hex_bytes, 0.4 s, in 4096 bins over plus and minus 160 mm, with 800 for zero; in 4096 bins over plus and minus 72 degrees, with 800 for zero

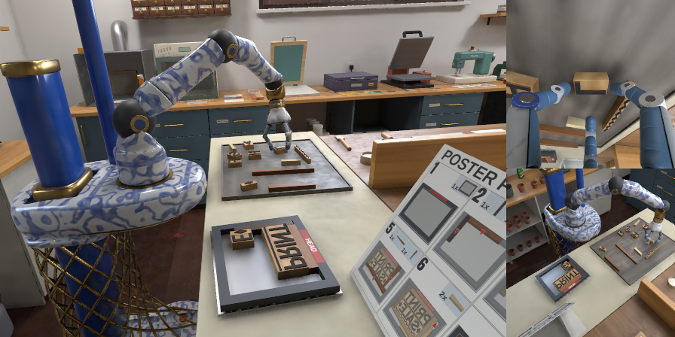R 99 409 1200, 10 96 -24, 98 -13 -11, 68, tips 0 -42 147, 36 21 147, -37 21 147. Base. Camera 452, -2 39 92, 100 4 0

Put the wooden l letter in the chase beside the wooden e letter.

80B800841800800800AC48008387F67B97D57F683D7D67F4800800800
